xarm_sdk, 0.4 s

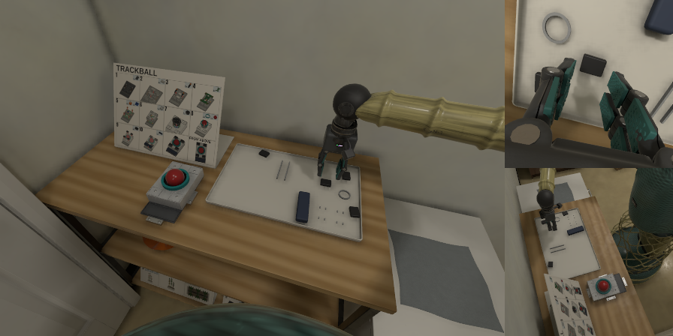R 695 -62 859, 1 0 -100, -2 100 0, 44. Base. Camera 129 23 1373, 68 20 -70, 29 -96 0
arm.set_servo_cartesian([694.8, -61.5, 858.9, -179.7, 0.5, -178.9])
arm.set_gripper_position(330)
base.move(0.0, 0.0, 0.0)

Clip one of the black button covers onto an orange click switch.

arm.set_servo_cartesian([693.3, -61.1, 830.0, -179.7, 0.5, -178.9])
base.move(0.2, 0.0, 0.0)
